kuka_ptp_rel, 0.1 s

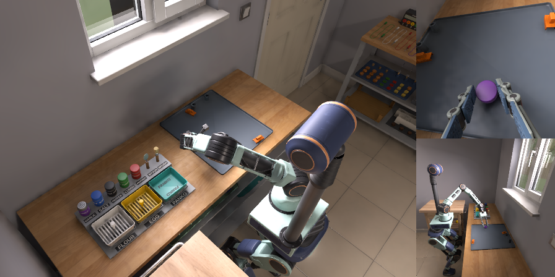R joints -51 52 -45 108 -18 33 108, 539 -56 49, 20 -67 -72, -96 -27 -1, 43. Torso joints 308. Base. Camera -187 792 1364, 42 -50 -76, -74 -67 4

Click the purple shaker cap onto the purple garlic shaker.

PTP_REL {A1 -0.97, A2 -2.28, A3 -0.78, A4 -0.20, A5 -0.36, A6 2.24, A7 -0.96}
GRIP(33.2)
